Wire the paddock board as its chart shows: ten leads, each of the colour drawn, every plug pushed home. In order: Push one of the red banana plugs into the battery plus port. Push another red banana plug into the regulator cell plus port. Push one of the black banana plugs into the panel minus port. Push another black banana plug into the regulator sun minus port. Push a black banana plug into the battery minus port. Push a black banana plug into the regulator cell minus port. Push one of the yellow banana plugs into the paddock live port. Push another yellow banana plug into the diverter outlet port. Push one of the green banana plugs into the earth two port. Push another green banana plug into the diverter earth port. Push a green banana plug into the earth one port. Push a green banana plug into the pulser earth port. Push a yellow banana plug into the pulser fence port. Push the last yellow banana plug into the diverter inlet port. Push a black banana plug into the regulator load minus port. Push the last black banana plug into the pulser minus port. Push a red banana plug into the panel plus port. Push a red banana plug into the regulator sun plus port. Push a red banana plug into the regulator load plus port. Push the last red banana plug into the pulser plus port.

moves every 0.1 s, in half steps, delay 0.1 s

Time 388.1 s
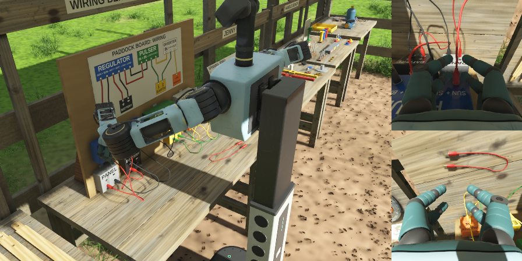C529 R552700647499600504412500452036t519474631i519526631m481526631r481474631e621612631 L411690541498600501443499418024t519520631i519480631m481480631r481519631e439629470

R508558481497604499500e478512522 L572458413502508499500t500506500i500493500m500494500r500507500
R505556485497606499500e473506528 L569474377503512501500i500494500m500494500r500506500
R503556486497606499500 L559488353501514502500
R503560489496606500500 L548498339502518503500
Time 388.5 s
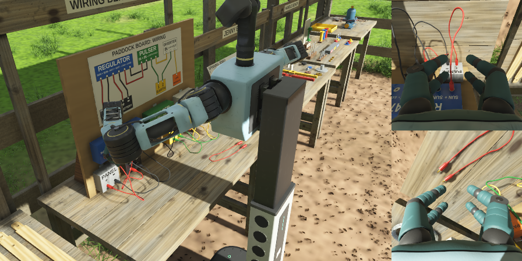C529 R553709645501600502400500505036t519474631i519526631m481526631r481474631e617613636 L421686524496600503438500421034t519525631i519475631m481475631r481525631e446621450

R505562492497604502500 L544502336501518502500
R507564496497596502500 L542502344501516502500
R506564499498582504500 L540502360501514502500
R504560500499558503500 L534502384501510502500
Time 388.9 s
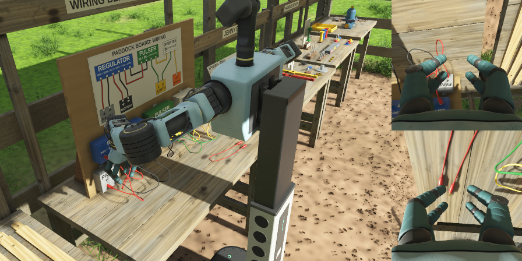C529 R553722644500600500422500563036t519474631i519526631m481526631r481474631e610614641 L429687495494600505430499428035t519526631i519474631m481474631r481526631e464606431

R503554501498536501500 L525500413500508500500
R500534500500518500500 L516500449
R500516500 L506500475
hold
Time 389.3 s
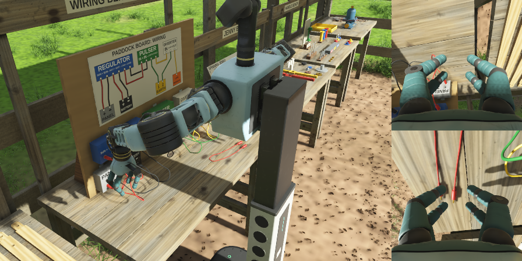C529 R553727644500600500430500571036t519474631i519526631m481526631r481474631e605616644 L431687487494600505428500430035t519526631i519474631m481474631r481526631e473598427

hold
hold
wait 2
R506512499501504502500t500511500i500489500m500495500r500505500
R512526497501506502500
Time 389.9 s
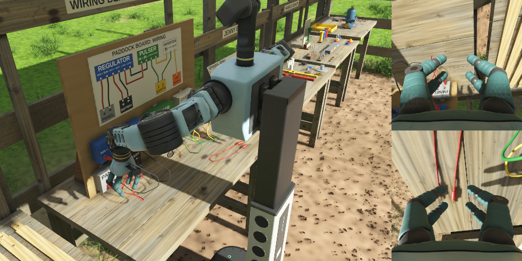C529 R553727644500600500430500571035t519474631i519526631m481526631r481474631e605616644 L431687487495600505428500430035t519526631i519474631m481474631r481526631e473598427

R515540498500512500500t500505500i500495500m500495500r500505500
R511548498500514500500t500503500i500496500m500495500r500505500e476520510
R506550499500512500500m500495500r500505500
R503546498500508500500i500497499m500497499r500503499
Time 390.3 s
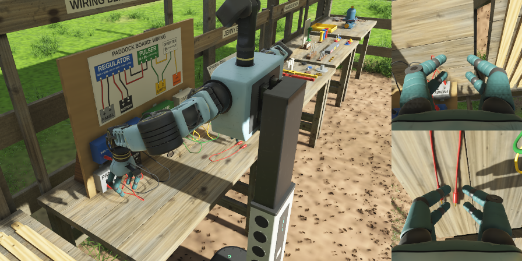C529 R555736644500600500436500577016t519484631i519516631m481519631r481481631e601619646 L431687487495600505428500430035t519526631i519474631m481474631r481526631e473599427

R502538499t500508497i500488496m500488496r500512496
R502530499t499500500i500499500m500498500r500502500
R502522499t500498501i500502501e491516501
R502514499
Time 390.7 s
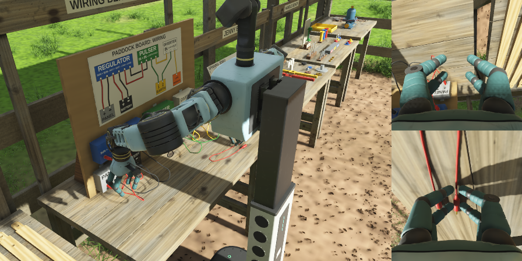C529 R555742644500600500437500578010t518486631i519512630m481514630r481486630e597622647 L431687487495600505428500430035t519526631i519474631m481474631r481526631e473599427

R502508499
R502506499t500505500i500496500m500496500r500504500
hold
R501508502t500505500r500504500
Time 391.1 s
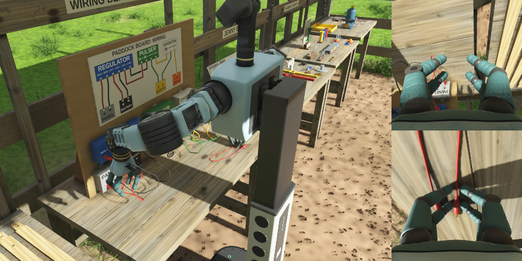C529 R556742644500600500437500578010t518486631i519513631m481514631r481486631e597623647 L431687486495600505428500430035t519526631i519474631m481474631r481526631e473598427

Rt500503498i500496498m500495498r500505498
R501510502t500509495i500486493m500484493r500516493
R501510502t500514492i500478487m500475486r500526486
R503510501t500515492i500477486m500473485r500528485
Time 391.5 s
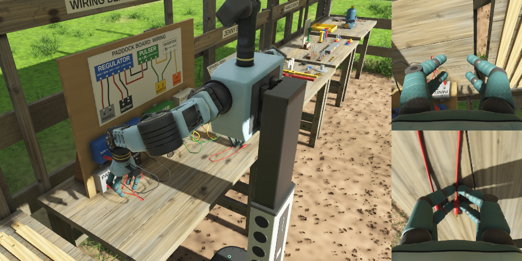C529 R555742644500600500437500578000t518492629i519507629m481512630r481488630e597623647 L431687486495600505428500430035t519526631i519474631m481474631r481526631e473599427

R503510501499500503500t500514493i500478487
hold
hold
hold
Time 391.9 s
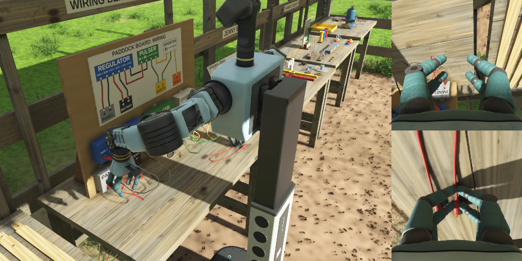C529 R555743644500600500437500578000t519492629i519507629m481512630r481488630e597623647 L431687486495600505428500430035t519526631i519474631m481474631r481526631e473599427

R502480492
R499450479498498501500
R488420453500492500500
R474408425500482500500
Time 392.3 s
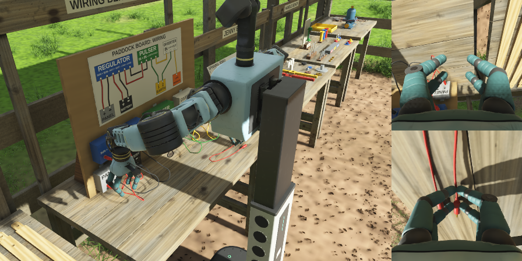C529 R554734639500600500435500576000t519492629i519507629m481512630r481489630e601620645 L431687487495600505428499430035t519526631i519474631m481474631r481526631e473599427

R455412397500470500500
R442422379500460500500 L502500496
R430432372500452500500
R427440369500448500500e429530529
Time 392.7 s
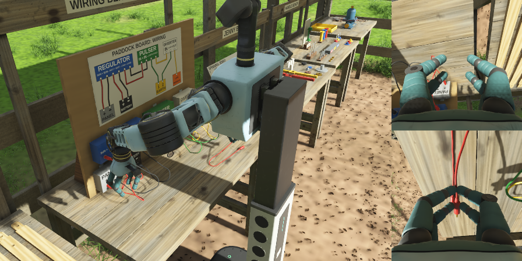C529 R546722622500600501422500562000t519492629i519507629m481512630r481489630e601620645 L432687486495600505428500430035t519526631i519474631m481474631r481526631e473598427

R424444368498444501500e399540530
R423448371500440500500e370544529
R421450375500438500500e351546519
R418450379500436500500e335544505
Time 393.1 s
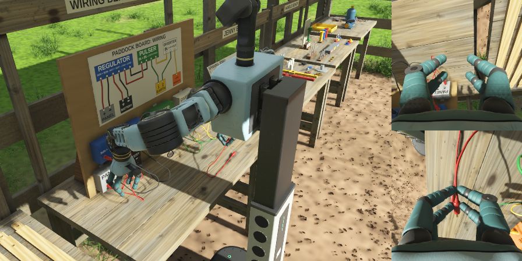C529 R531712597500600501404500527000t519492629i519507629m481512630r481489630e580627650 L431687487495600505428499430035t519526631i519474631m481474631r481526631e473598427

R416450383500434500500e330538488
R415452385500432500500e327526471
R412452387498432501500e332514453
R409452391498432501500e342504438
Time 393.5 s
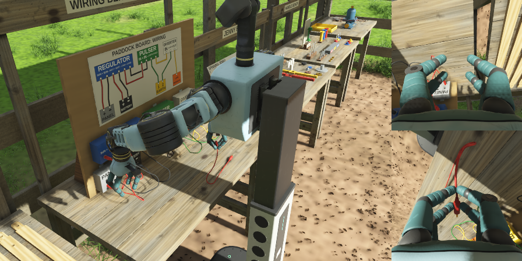C529 R518705580500600501400500492000t519492629i519507629m481512630r481489630e550633646 L431687487495600505428500430035t519526631i519474631m481474631r481526631e473598427

R405452396498434501500e356494430
R399452402498436501500
R392452413498438501500
R384452427498440501500
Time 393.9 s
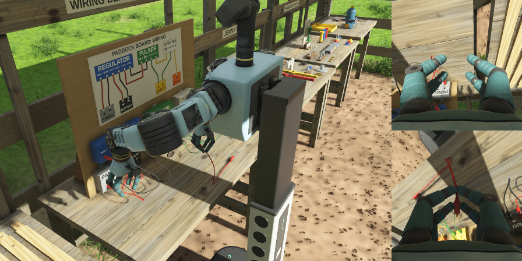C529 R500697562500600501411501455000t519492629i519507629m481512630r481489630e527631632 L431687486495600505428500430035t519526631i519474631m481474631r481526631e473598427

R373454450499442503500
R365458476499446503500
R358464512499452503500
R357472541499458503500
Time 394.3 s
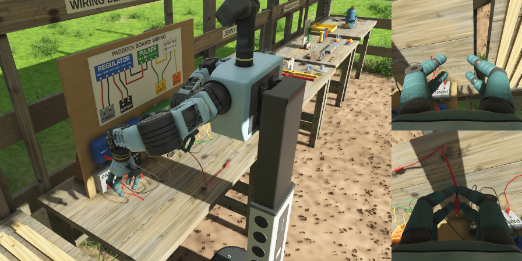C529 R474689557500600501433501426000t519492629i519507629m481512630r481489630e515626621 L431687486495600505428500430035t519526631i519474631m481474631r481526631e473598427

R357486565499470503500
R361500576499482503500e477488465
R375520579499492503500e479498461
R390534577e481506456
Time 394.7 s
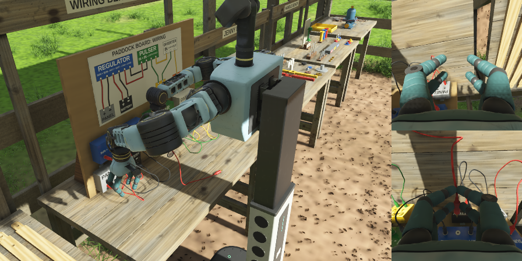C529 R451689568501600500442500419000t519492629i519507629m481512630r481489630e511624615 L431687487495600505428500430035t519526631i519474631m481474631r481526631e473598427

R413536568e483510456
R433528556
R462516537
R485508521
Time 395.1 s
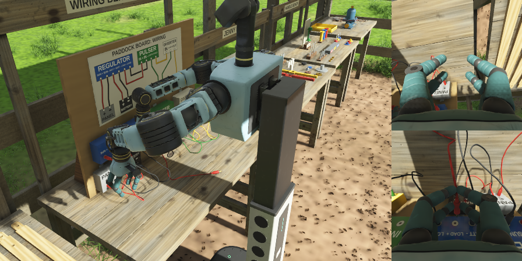C529 R439694576500600500442500419000t519492629i519507629m481512630r481489630e508625607 L431687486495600505428500430035t519526631i519474631m481474631r481526631e473598427

hold
hold
hold
R504500502501500502500
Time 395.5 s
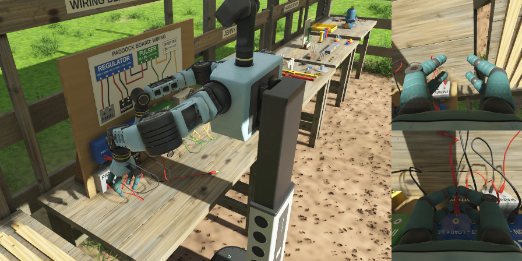C529 R439694576500600500442500419000t519492629i519507629m481512630r481489630e508625607 L431687486495600505428500430035t519526631i519474631m481474631r481526631e473598427

hold
R502498503501500502500
R500496507502500503500
R497496511
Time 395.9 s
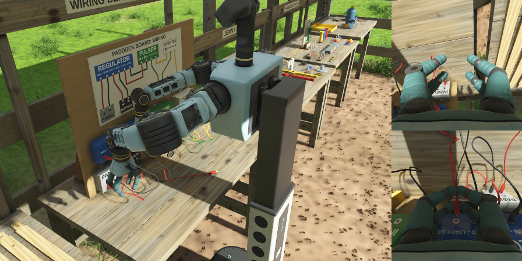C529 R439694577499600501442500419000t519492629i519507629m481512630r481489630e508625608 L431687486495600505428500430035t519526631i519474631m481474631r481526631e473598427

R497498511
R494498510
R493498509
R493498509
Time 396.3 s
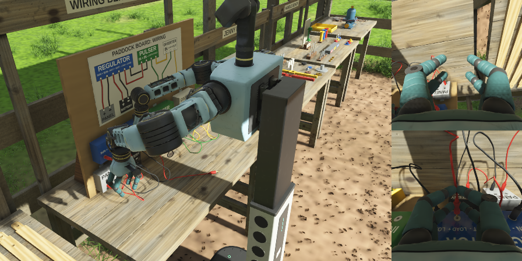C529 R437694579498600501442500419000t519492629i519507629m481512630r481489630e508625607 L431687486495600505428500430035t519526631i519474631m481474631r481526631e473598427

R495498508
R497500507
hold
hold
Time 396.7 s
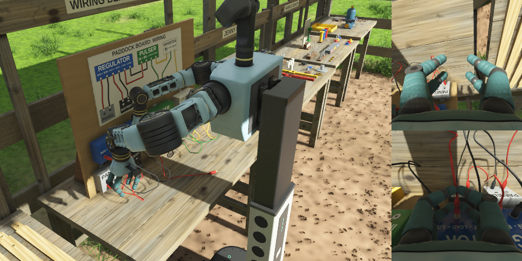C529 R436694579498600501442500419000t519492629i519507629m481512630r481489630e508625606 L431687486495600505428500430035t519526631i519474631m481474631r481526631e473598427

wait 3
R504496502
hold
hold
R504498502
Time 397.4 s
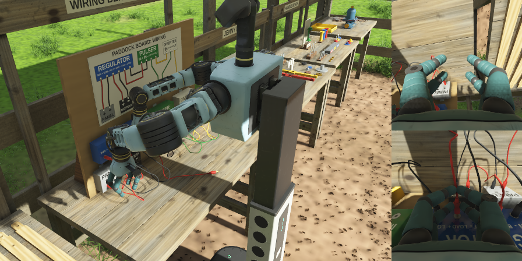C529 R436694580498600501442500419000t519492629i519507629m481512630r481489630e508625606 L431687486495600505428500430035t519526631i519474631m481474631r481526631e473598427

hold
hold
R502498503t500518490i500472482m500468480r500532480
R499498505t500519489i500471480m500466478r500533478
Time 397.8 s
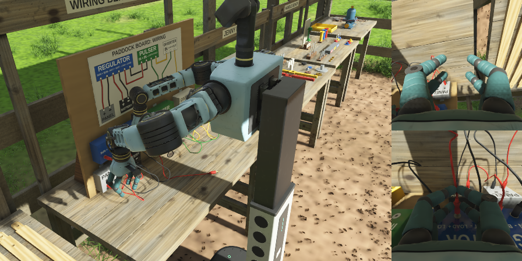C529 R436694580498600501442500419000t519492629i519507629m481512630r481489630e508625607 L431687486495600505428500430035t519526631i519474631m481474631r481526631e473598427

R493500509
R492500510
R490500511
R489500513
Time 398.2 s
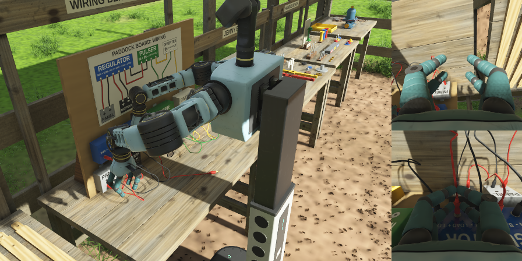C529 R435694581498600501442500419000t519492629i519507629m481512630r481489630e507625605 L432687486495600505428500430035t519526631i519474631m481474631r481526631e473598427

R489500513
R488500514
R484500516
R483500519
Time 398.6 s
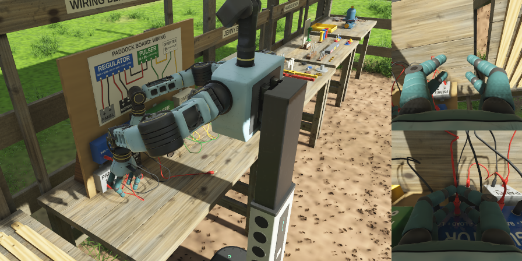C529 R434694581498600501442500419000t519492629i519507629m481512630r481489630e507625602 L432687486494600505428500430035t519526631i519474631m481474631r481526631e473598427

R482500520
hold
hold
hold
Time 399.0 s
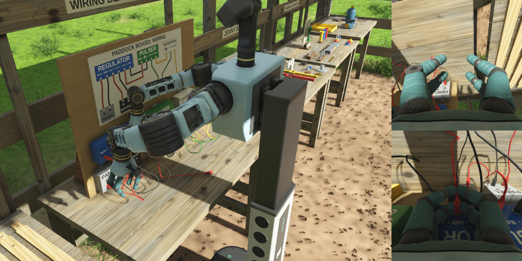C529 R433694582499600501442500419000t519492629i519507629m481512630r481489630e506625600 L432687486494600505428500430035t519526631i519474631m481474631r481526631e473598427

hold
hold
R500500507i500472481m500467479r500532479
R507498500501500502500t500511494i500481489m500476487r500523487
R511496498t500498500i500499498m500494497r500505497
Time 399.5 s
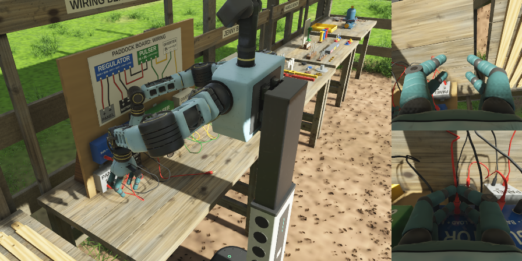C529 R433694581498600501442500419000t519492629i519507629m481512630r481489630e507625602 L431687486495600505428500430035t519526631i519474631m481474631r481526631e473598427

R512492497t500489502i500511502m500506501r500492501 L500500504500500500500
R523478488500500500500t500488502i500514502m500508501r500491501
R539462476t500490502i500513503m500507501r500491501
R568456457500508500500t500496501i500506501r500495501e518478554
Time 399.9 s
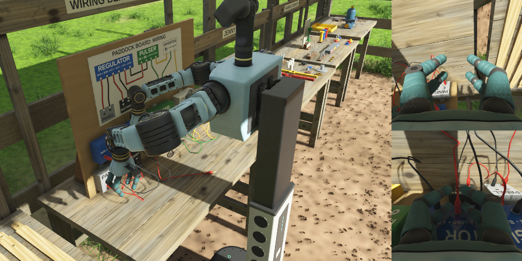C529 R437690579498600502442500419023t519480631i519519631m481520631r481481631e508624608 L431687487495600505428500430035t519526631i519474631m481474631r481526631e473598427

R594460446499520498500t500494500i500507500m500506500r500493500
R614474441499546498500t500494500i500506500m500506500r500494500
R622488443498570497500
R620500452498588497500
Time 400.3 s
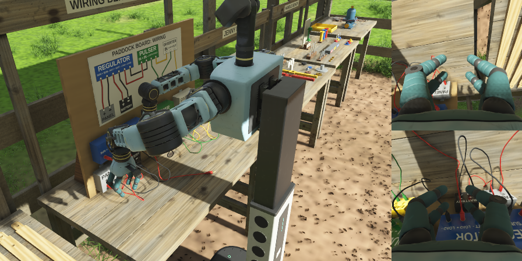C529 R453686571498600502425499433034t519475631i519525631m481525631r481475631e513622618 L431687486495600505428500430035t519526631i519474631m481474631r481526631e473598427

R614508460498598497500e528520535
R606518471498602497500e528522532
R599528483499604498500e533530532
R593538496497606499500e537536531
